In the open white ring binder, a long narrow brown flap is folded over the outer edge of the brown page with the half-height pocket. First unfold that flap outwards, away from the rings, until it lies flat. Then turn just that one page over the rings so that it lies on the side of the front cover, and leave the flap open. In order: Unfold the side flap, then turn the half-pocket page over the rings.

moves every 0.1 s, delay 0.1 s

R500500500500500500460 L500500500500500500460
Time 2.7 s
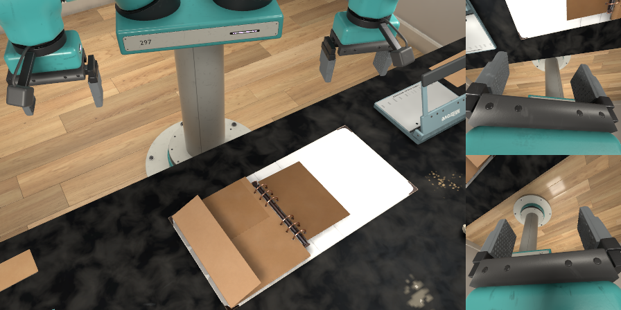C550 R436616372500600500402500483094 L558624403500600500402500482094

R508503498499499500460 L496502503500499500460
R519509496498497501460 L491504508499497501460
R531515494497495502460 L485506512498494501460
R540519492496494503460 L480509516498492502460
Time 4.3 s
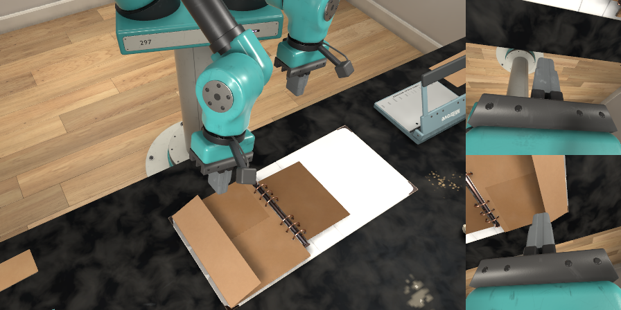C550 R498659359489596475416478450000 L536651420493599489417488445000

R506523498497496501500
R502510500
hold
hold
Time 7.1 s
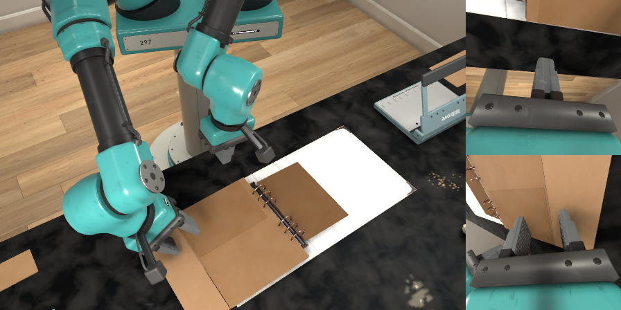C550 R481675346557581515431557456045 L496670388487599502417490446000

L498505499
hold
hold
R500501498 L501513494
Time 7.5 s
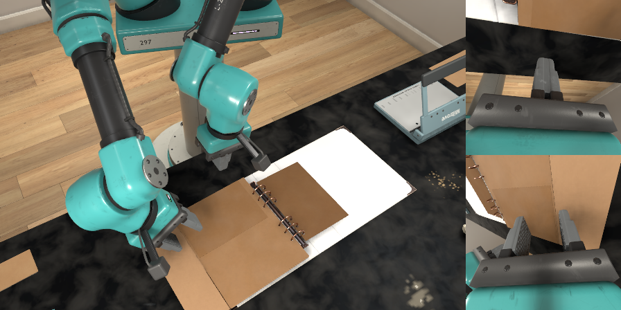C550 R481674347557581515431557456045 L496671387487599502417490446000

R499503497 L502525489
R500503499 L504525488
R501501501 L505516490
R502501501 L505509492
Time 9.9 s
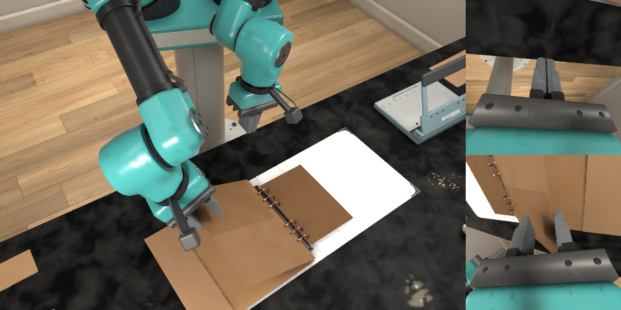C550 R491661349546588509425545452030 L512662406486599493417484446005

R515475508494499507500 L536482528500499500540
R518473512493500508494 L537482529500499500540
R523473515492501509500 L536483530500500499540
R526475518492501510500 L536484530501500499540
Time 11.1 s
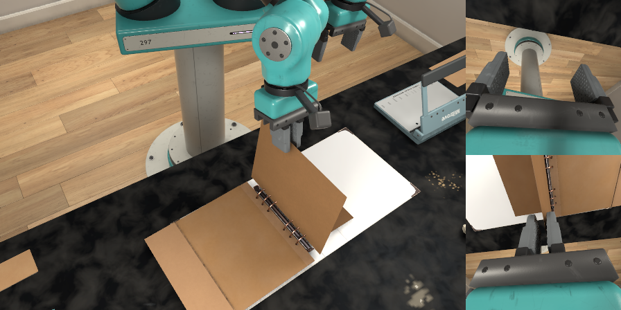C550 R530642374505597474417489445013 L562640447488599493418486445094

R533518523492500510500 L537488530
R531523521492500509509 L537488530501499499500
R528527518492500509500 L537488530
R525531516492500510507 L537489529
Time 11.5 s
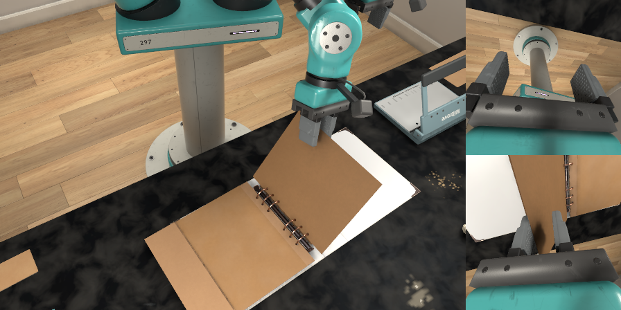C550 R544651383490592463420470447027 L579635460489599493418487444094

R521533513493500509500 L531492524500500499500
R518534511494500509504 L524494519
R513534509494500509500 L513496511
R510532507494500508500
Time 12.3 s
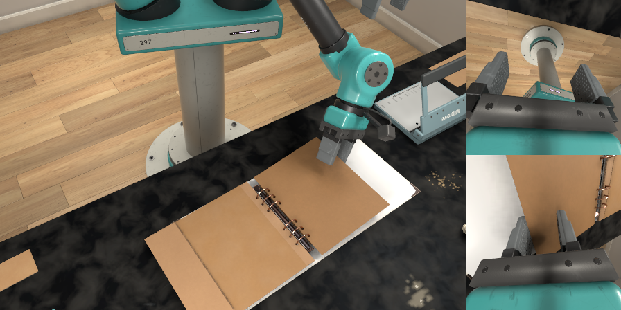C550 R554676390472582450429447453038 L589632469490599493418488444094

R506504504
R508502505
R505501504
R502500502
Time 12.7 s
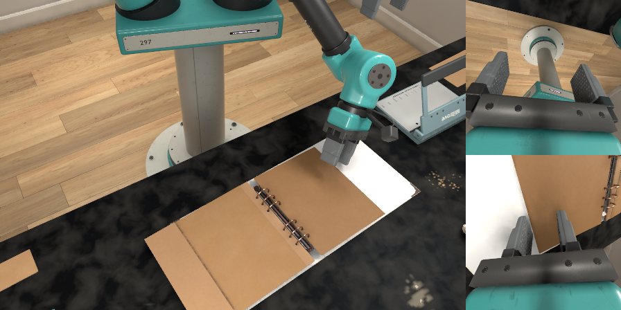C550 R557678392472582450429447453038 L589632469490599493418488444094

hold
hold
R501488500502500498512
R501474501504500495532
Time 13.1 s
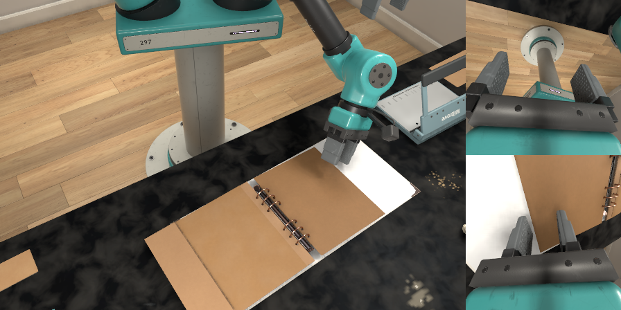C550 R557676392473583451429449452039 L589632469490599493418488444094

R497462503505500492500
R491457504507500490540
R488457504507500490537
R487461504507501491500
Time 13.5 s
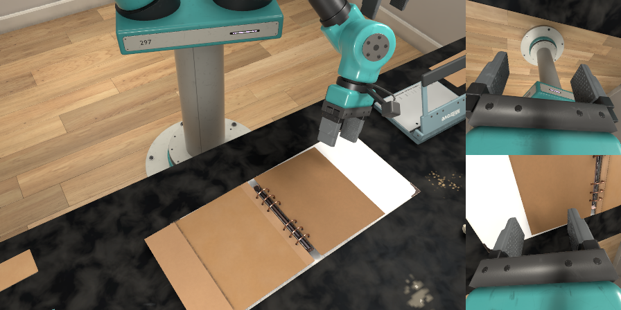C550 R554658394485590459422464448075 L589632469490599493418488444094

R490471505505501493500
R493481504503500496500
R497490503502500498500
hold
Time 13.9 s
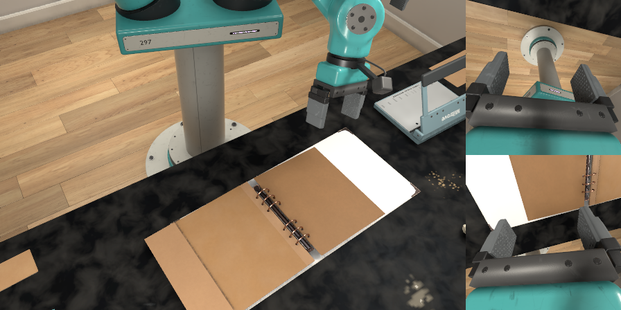C550 R551648395492593464420472447094 L589632469490599493418488444094

hold
hold
hold
hold
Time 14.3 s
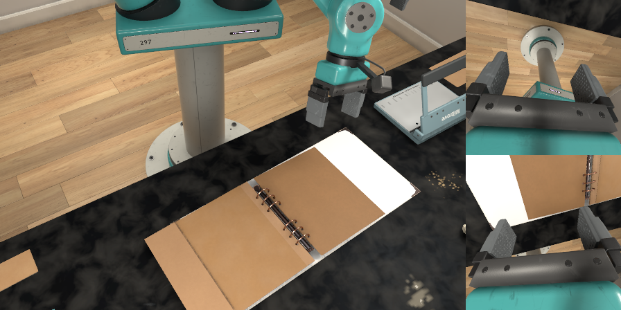C550 R551648396492593464420472447094 L589632469490599493418488444094

hold
hold
hold
hold
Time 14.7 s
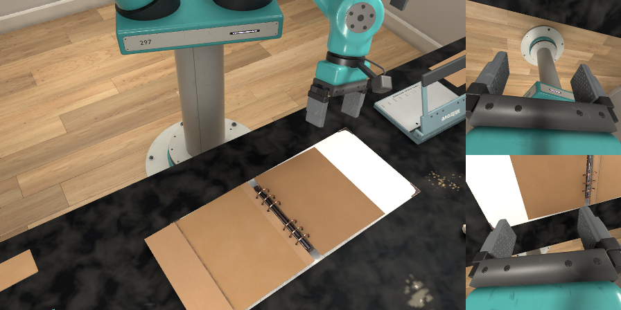C550 R551648395492593464420472447094 L589632469490599493418488444094

done
